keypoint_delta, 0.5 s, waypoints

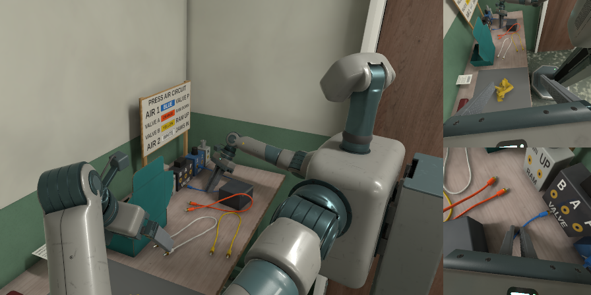R -18 831 1461, -42 87 -26, -53 0 85, 16. L -150 463 605, 20 77 61, 95 0 -31, 128. Base. Camera 1649, 2 39 92, 100 -5 0

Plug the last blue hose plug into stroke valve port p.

R498500488480499516492500539 L500500500 B500500500
